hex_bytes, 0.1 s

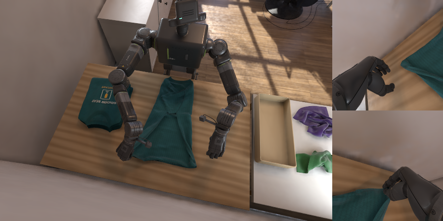R -214 970 148, -2 100 -3, -57 -4 -82, 0, tips 14 39 124, 22 50 126, 4 51 125, -12 47 122, -28 49 110. L 222 913 181, 0 100 0, 26 0 97, 36, tips 15 -21 124, 21 -72 125, 4 -72 125, -12 -73 122, -28 -75 109. Base. Camera 1070, -1 92 40, 100 1 0

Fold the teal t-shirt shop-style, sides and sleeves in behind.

84E7F07CC7F88007CBFFF8008008008008008008008008008008008008008008007F180F7F37FF801813A10800800800800800800800800800800800800800800800800800800
